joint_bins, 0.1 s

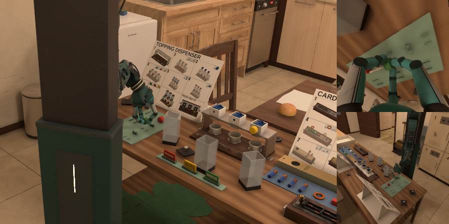R joints -7 0 91 -43 -91 -82, 396 -47 54, 9 -5 -99, -1 100 -5, 17, tips 0 -24 152, 4 2 147, -20 11 152. Torso joints 779. Base. Camera -1170 -494 883, 88 19 -43, 24 -97 6

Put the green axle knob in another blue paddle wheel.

135 126 146 126 120 111 4 128 129 127 127 127 127 129 127 127 128 128 128 128
